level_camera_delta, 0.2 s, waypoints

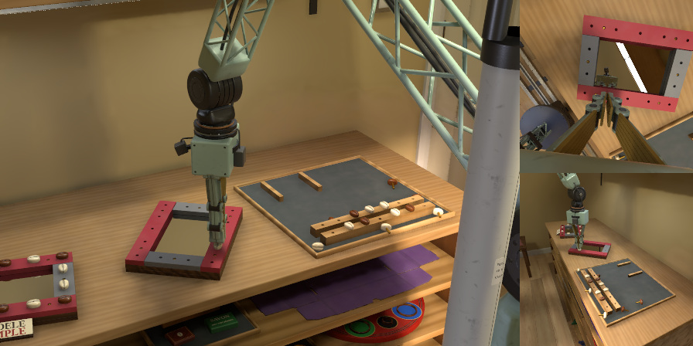R -86 827 1427, 0 100 0, 15 0 99, 3. Camera 1681, 0 43 90, 100 -1 0

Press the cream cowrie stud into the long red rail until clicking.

R500500500500500500497
